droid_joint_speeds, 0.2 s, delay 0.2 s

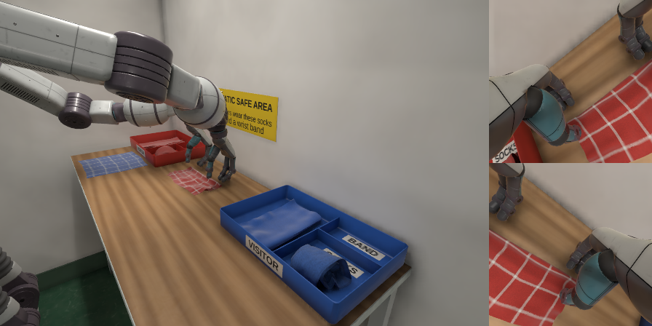R joints 81 26 -101 68 74 -60 44, 755 -111 44, -43 -3 -90, 90 6 -43, 42, tips 21 27 153, 30 90 154, 6 89 154. L joints 53 16 -45 67 35 -85 27, 758 84 46, -42 3 -90, -90 7 43, 43, tips 21 -26 153, 30 -89 154, 6 -90 154. Torso joints 570. Base. Camera 262 -967 477, 56 75 -36, 80 -59 1

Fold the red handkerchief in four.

[0.08, 0.11, -0.02, 0.24, -0.21, 0.08, 0.23, 0.64, 0.000, 0.000, 0.000, 0.000, 0.000, 0.000, 0.000, 0.000, 0.000, -0.03, 0.07, 0.02, 0.24, -0.07, 0.03, 0.08, 0.64, 0.000, 0.000, 0.000, 0.000, 0.000, 0.000, 0.000, 0.000, 0.000, -0.001, 0.000, 0.000, 0.00]
